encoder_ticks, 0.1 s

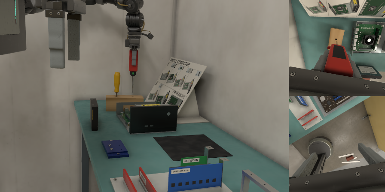R joints -24 132 17 115 -61 28 137, 425 -468 361, 0 0 -100, 0 -100 0, 110. L joints 113 54 -125 78 -76 16 -65, 536 531 249, 1 0 -100, 6 -100 0, 42. Torso joints 833. Base. Camera 539 -981 411, 4 98 -21, 100 -3 4
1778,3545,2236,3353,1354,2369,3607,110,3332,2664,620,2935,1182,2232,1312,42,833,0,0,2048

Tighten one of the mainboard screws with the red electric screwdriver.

1780,3543,2235,3354,1354,2368,3606,110,3370,2664,633,3041,1163,2222,1398,32,833,0,0,2048
